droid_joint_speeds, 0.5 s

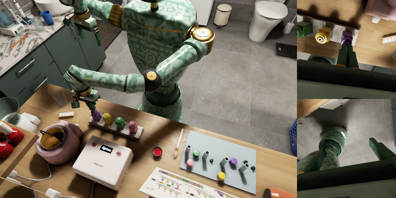R joints 148 74 -98 141 -99 129 -156, 287 -281 285, 0 0 -100, 0 -100 0, 110. L joints 93 -11 -74 54 115 -124 -63, 548 -84 128, 1 0 -100, 21 -98 0, 3. Torso joints 252. Base. Camera 792 431 805, -50 -36 -79, -54 84 -4

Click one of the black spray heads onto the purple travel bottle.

[0.00, 0.00, 0.01, 0.01, 0.01, 0.00, 0.01, 0.00, 0.03, 0.01, 0.01, 0.02, 0.05, -0.04, 0.04, 0.94, 0.000, 0.000, 0.000, 0.000]
